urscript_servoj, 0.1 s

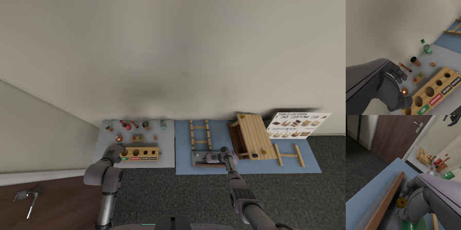R joints 0 14 51 58 -66 -121, 246 -296 35, 0 0 -100, 2 100 0, 25, tips 15 27 124, 22 67 126, 5 66 125, -11 40 66, -27 38 59. L joints -35 9 138 0 -70 0, 270 306 351, -7 12 -99, -99 7 8, 42, tips 15 -19 124, 23 -75 126, 5 -75 125, -11 -40 66, -27 -37 59. Torso joints 765. Base. Head 0 67. Camera 218 0 1074, 39 0 -92, 0 -100 0
servoj([0.0003, 0.2432, 0.8929, 1.0118, -1.1536, -2.1168]) # right
rq_move(190) # right
set_thumb([0.015, 0.027, 0.124]) # right
set_index([0.022, 0.067, 0.126]) # right
set_middle([0.005, 0.066, 0.125]) # right
set_ring([-0.011, 0.040, 0.066]) # right
set_little([-0.027, 0.038, 0.059]) # right
servoj([-0.6153, 0.1502, 2.4015, 0.0055, -1.2136, 0.0081]) # left
rq_move(144) # left
set_thumb([0.015, -0.019, 0.124]) # left
set_index([0.023, -0.075, 0.126]) # left
set_middle([0.005, -0.075, 0.125]) # left
set_ring([-0.011, -0.040, 0.066]) # left
set_little([-0.027, -0.037, 0.059]) # left
set_torso([0.765])
set_base([0.000, 0.000, 0.0000])
set_head([-0.0003, 1.1685])

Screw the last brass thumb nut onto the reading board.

servoj([0.0008, 0.2431, 0.8918, 1.0120, -1.1533, -2.1172]) # right
rq_move(236) # right
set_thumb([0.018, 0.054, 0.115]) # right
set_index([0.021, 0.052, 0.122]) # right
set_middle([0.005, 0.056, 0.121]) # right
set_ring([-0.011, 0.040, 0.063]) # right
set_little([-0.027, 0.038, 0.056]) # right
set_index([0.023, -0.076, 0.126]) # left
set_middle([0.005, -0.076, 0.126]) # left
set_base([0.000, 0.000, -0.0001])
set_head([0.0015, 1.1686])
